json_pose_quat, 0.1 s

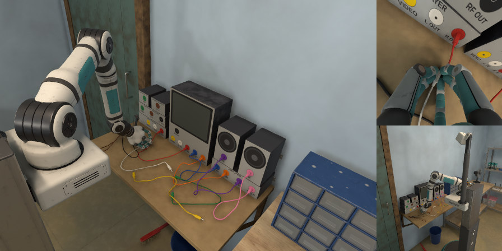R 573 242 19, 69 -6 -72, -30 -93 -21, 15, tips 0 -16 147, 15 -5 146, 10 13 147, -6 14 146, -13 -8 146. Base. Camera -96 -623 853, 63 55 -55, 69 -72 7
{"arm": {"position": [0.573, 0.242, 0.019], "rotation": [0.041, -0.910, 0.183, -0.369], "gripper": 0.015, "thumb": [0.000, -0.016, 0.147], "index": [0.015, -0.005, 0.146], "middle": [0.010, 0.013, 0.147], "ring": [-0.006, 0.014, 0.146], "little": [-0.013, -0.008, 0.146]}, "base": [0.000, 0.000, 0.000]}

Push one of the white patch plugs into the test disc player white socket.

{"arm": {"position": [0.572, 0.241, 0.015], "rotation": [0.040, -0.912, 0.183, -0.366], "gripper": 0.022, "middle": [0.009, 0.012, 0.147], "ring": [-0.022, 0.012, 0.149], "little": [-0.024, 0.004, 0.149]}}
